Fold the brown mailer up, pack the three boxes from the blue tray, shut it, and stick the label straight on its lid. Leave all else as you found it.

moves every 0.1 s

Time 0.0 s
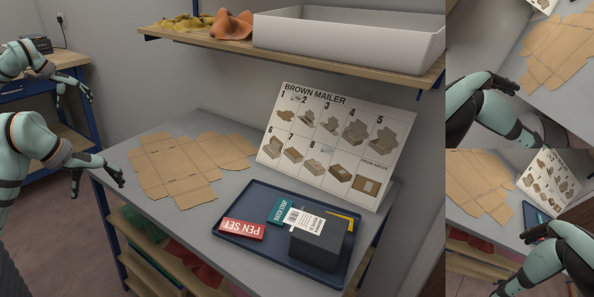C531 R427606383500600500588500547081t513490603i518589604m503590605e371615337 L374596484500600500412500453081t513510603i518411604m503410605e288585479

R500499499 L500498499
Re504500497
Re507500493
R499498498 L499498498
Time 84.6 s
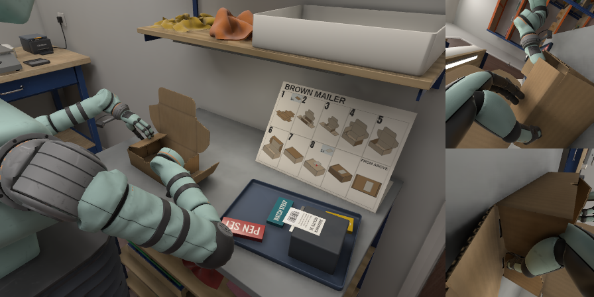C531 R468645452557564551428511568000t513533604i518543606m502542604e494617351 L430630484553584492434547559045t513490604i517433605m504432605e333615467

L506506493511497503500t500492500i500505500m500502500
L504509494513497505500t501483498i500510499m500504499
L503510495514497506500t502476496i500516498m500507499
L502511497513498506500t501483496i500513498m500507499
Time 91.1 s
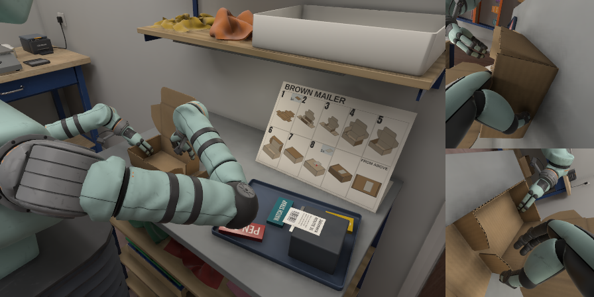C531 R471624447526594522427504568038t513514605i518564606m503564605e506596358 L429646484545587522427521564005t510467602i518451604m504448604e329620461

R517489489491499514500t500493500i500507500m500507500
R516490489491499513500t500499500i500501500m500501500
R516491489491499513500t500494500i500506500m500506500
R517492489492499513500t500490500i500509500m500510500
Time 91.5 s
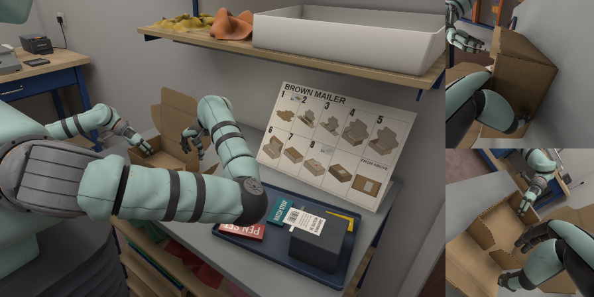C531 R477620441506599510426498567046t513510605i518569606m503569605e510591354 L429646484545587522427521564005t510467602i518451604m504448604e329620461

R520497485497500510500t500485500i500515500m501515500
R523503480501500506500t500482499i500516499m501518500
R525506477503500505500
R526506478504500504500i500506498
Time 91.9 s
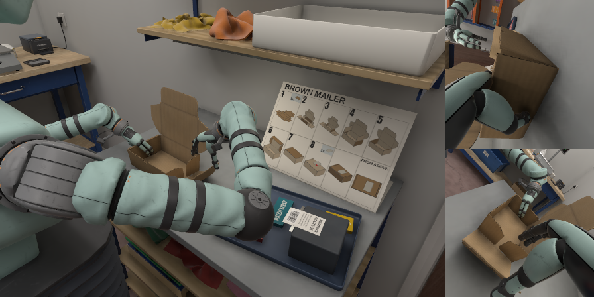C531 R486620433492599507426490566080t513493604i518586605m504586606e511591344 L429646484545587522427521564005t510467602i518451604m504448604e329620461

R526507478504500504500
R524508479503500505500
R517512485504500506500t500499500
R511516492506500507500
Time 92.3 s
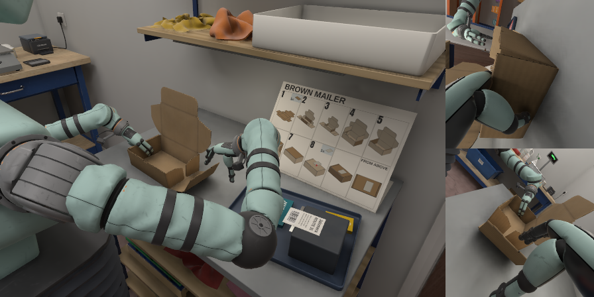C531 R497624423483597515427478565081t513490603i518586605m504590605e510594334 L429646484545587522427521564005t510467602i518451604m504448604e329620461

R505511497
R501503500501500501500
hold
hold
hold
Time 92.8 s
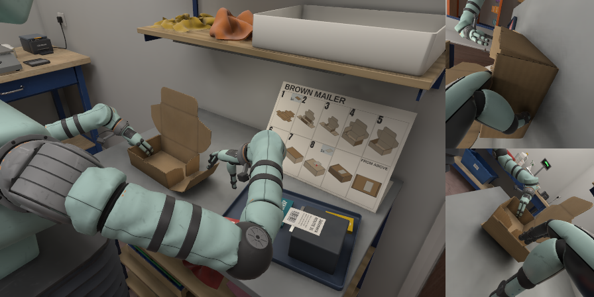C531 R499627422479596519428472564081t513489603i518586605m504590605e509597332 L429646484545587522427521564005t510467602i518451604m504448604e329620461

hold
R500500502
R500500503
R500500503
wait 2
